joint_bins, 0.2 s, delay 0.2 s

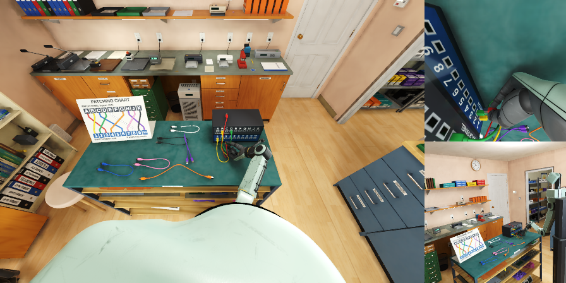R joints -2 17 83 49 -89 115, 634 226 922, 25 97 -7, -16 -3 -99, 0, tips 19 43 149, 21 70 151, 8 54 78, -13 51 69. Torso joints 703. Base. Head 30 52. Camera 95 37 1676, 53 31 -79, 50 -87 0

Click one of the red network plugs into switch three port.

126 135 118 127 128 131 0 127 129 128 128 128 128 128 128 128 128 129 128 128 128 128 128 128 128
